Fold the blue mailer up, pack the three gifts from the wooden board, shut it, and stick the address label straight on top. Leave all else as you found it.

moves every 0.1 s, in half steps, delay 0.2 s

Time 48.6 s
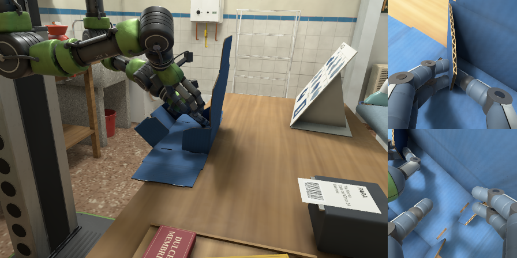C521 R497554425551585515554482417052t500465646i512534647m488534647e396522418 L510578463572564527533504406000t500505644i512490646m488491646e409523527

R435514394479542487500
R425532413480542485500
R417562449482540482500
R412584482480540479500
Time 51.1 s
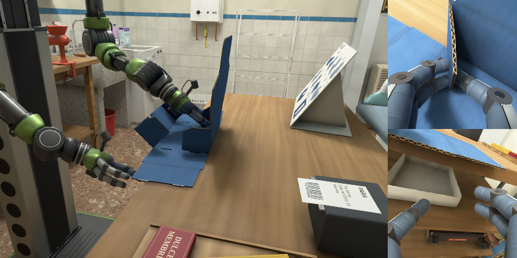C521 R460597403587519454465457416057t500462646i512536647m488537646e348517429 L510578463572564528533504406000t500505644i512490646m488491646e409523527

R563494484495500496500
R541464484490500498500
R517434490484500498500
R507418499480496496500
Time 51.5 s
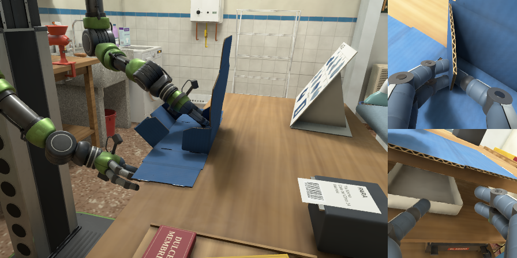C521 R470596400587515454464457417057t500462646i512536647m488537646e356520427 L510578463572564528533504406000t500505644i512490646m488491646e409523527

R507416509477490493500
R510420519476484490500i500501500
R509430525476478495500t500499500i500502500m500501500
R505452526477474508500i500503500
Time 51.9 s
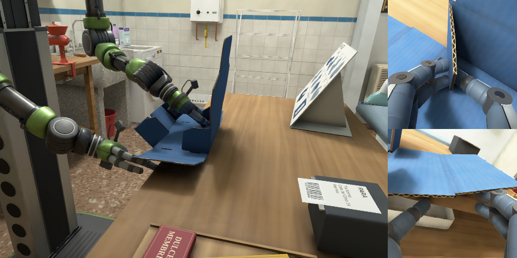C521 R472583400589508455465449422057t500462646i512536647m488537646e350518428 L510578463572564527533504406000t500505644i512490646m488491646e409523527

R498472521476472521500
R495484517476470531500t500499500m500501500
R492488519474468537500
R491490518473466541500t500499500i500499500
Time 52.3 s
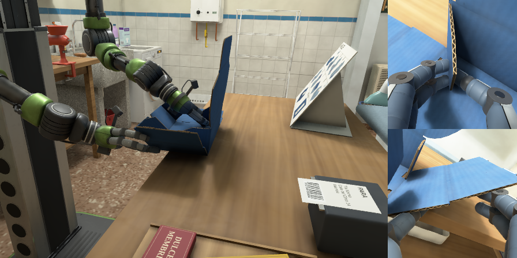C521 R472573405594504467477437426059t500462646i512538647m488537646e345516431 L510578463572564528533504406000t500505644i512490646m488491646e409523527

R492490519472466543500
R493496523477468551500
R494502530481472562500
R496508535485476569500i500498500
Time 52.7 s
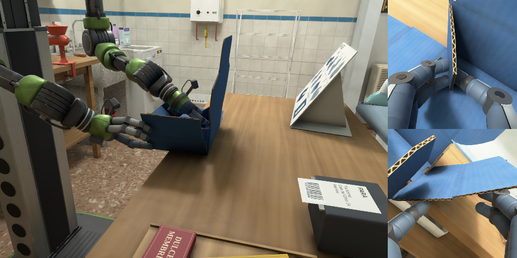C521 R470571409596523485508424435061t500461646i512540647m488538646e344514435 L510578463572564528533504406000t500505644i512490646m488491646e409523527

R498508536488480573500i500497500
R503506534500490569500
R506502533515506564500
R511502532527518561500
